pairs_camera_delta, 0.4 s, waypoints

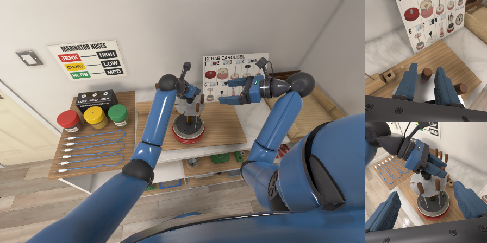R 171 -115 616, -78 -3 62, 45 -72 52, 94. L 57 -150 769, 47 -9 88, 78 51 -37, 32. Base. Camera 1709, 0 -59 -81

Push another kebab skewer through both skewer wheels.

L: position x=-18 y=-17 z=-24 rotation rx=+0.0 ry=-0.9 rz=-1.2 | base forward=+0 left=+0 turn_left=+0.0
